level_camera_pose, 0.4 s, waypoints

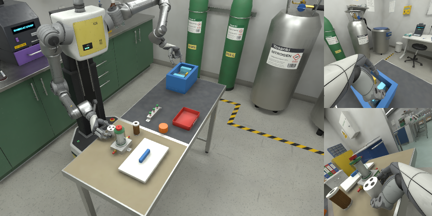R -295 908 972, 89 42 -15, -17 0 -99, 46, tips 13 18 134, 25 80 136, 6 80 135, -10 44 71. L 111 708 1494, 27 85 -46, -86 0 -51, 29, tips 13 -19 134, 16 -82 136, 7 -47 80, -11 -43 71. Base. Camera 937, 0 60 80, 100 0 0
R426727493589542485483500401046t500500500i500500500m500500500r500500500 L528677624527585454414500449029t500500500i500500500m500500500r500500500 B500500500

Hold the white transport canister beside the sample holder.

R427723494589542485483500401028t501520496i499489498m500490497r500500498 L528677624528585455414500448029t500501500 B500501500
